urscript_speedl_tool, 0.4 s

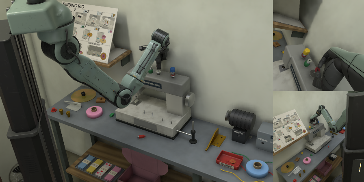R 47 878 1699, 0 100 4, 6 -4 100, 6, tips 22 37 129, 24 72 131, 8 54 77, -14 52 68. Base. Camera 1205, -4 52 86, 100 9 0

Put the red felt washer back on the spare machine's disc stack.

speedl(in_tool([0.000, 0.000, 0.009, 0.00, 0.00, 0.00]), a=5)
rq_move(255)
set_thumb([0.000, 0.000, 0.000])
set_index([0.000, 0.000, 0.000])
set_middle([0.000, 0.000, 0.000])
set_ring([0.000, 0.000, 0.000])
set_base([0.000, 0.000, 0.000])
